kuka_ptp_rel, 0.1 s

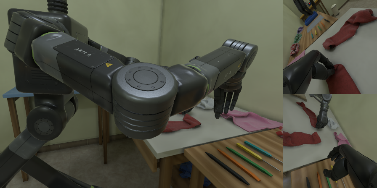R joints 69 40 -54 81 84 -72 -26, 569 -181 942, 0 0 -100, 53 85 0, 37, tips 15 21 124, 21 73 125, 4 73 125, -12 73 122, -28 75 109. L joints 68 28 -68 57 98 -66 -61, 586 144 816, 0 2 -100, -19 98 2, 0, tips 16 -40 125, 22 -53 126, 8 -50 127, -13 -47 121, -27 -48 109. Torso joints 280. Base. Camera 235 -663 1139, 13 96 -26, 99 -12 4

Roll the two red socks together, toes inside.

R: GRIP(37.1)
